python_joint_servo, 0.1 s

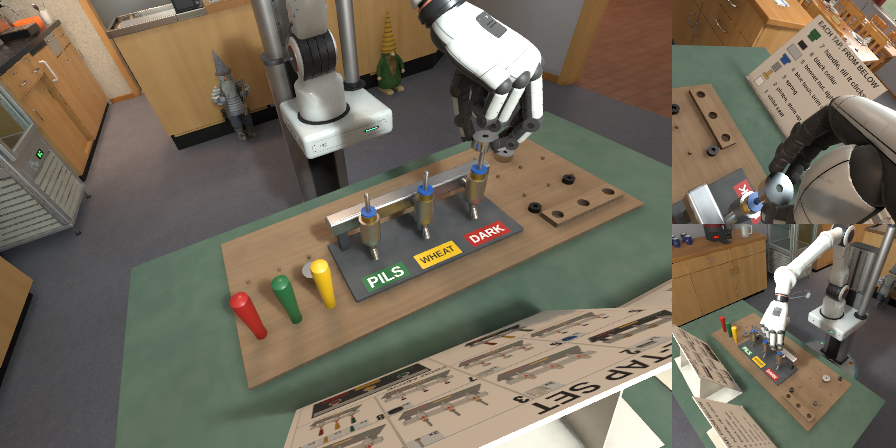R joints -2 7 103 15 46 -57, 647 105 213, 0 1 -100, 86 51 0, 31, tips 21 39 176, 34 92 178, 9 92 177, -14 61 79, -31 60 72. Torso joints 462. Base. Camera 1019 -262 518, -69 16 -70, 36 92 -14
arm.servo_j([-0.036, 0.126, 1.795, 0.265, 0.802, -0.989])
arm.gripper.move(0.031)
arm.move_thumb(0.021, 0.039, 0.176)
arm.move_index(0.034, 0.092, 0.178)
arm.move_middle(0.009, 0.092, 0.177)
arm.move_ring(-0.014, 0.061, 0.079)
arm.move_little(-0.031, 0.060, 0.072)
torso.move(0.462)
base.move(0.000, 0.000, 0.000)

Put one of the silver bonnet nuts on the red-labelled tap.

arm.servo_j([-0.037, 0.128, 1.800, 0.268, 0.794, -0.989])
arm.gripper.move(0.017)
arm.move_thumb(0.023, 0.051, 0.174)
arm.move_index(0.033, 0.086, 0.176)
arm.move_middle(0.009, 0.089, 0.176)
arm.move_ring(-0.015, 0.060, 0.080)
arm.move_little(-0.030, 0.059, 0.072)
